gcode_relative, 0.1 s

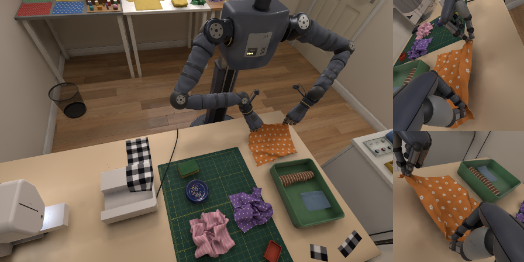R 355 -9 822, -10 21 -97, 90 44 0, 0, tips 15 36 125, 17 50 125, 7 45 63, -10 43 56, -22 42 51. L 363 193 824, -6 -3 -100, -44 90 0, 0, tips 12 -39 125, 16 -52 126, 6 -45 62, -10 -43 56, -22 -42 51. Base. Camera 874 -573 1677, -54 23 -81, 28 96 8

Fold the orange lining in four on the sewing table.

T1 G91 G1 X-5.5 Y0.0 Z-3.7
T2 G91 G1 X-5.5 Y0.6 Z-4.2 A0.0 B0.0 C0.0 S0.5
